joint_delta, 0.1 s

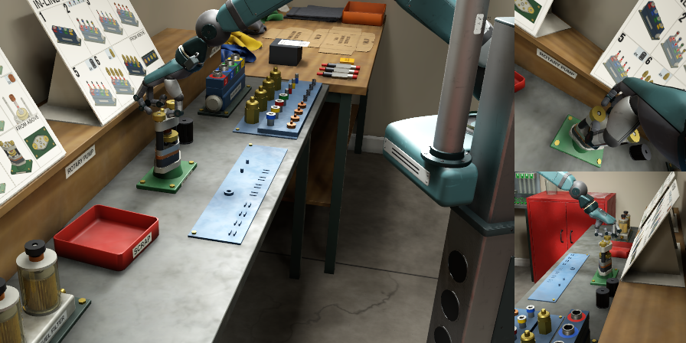R joints -62 45 79 19 11, 371 627 968, -9 7 -99, 60 80 0, 22, tips 17 21 106, 17 73 108, 6 43 74. Torso joints 637. Base. Camera -978 822 1472, 86 -27 -42, -29 -96 3

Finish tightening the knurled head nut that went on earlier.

R496505487511409501t500500500i501500500m500500500 B500500500
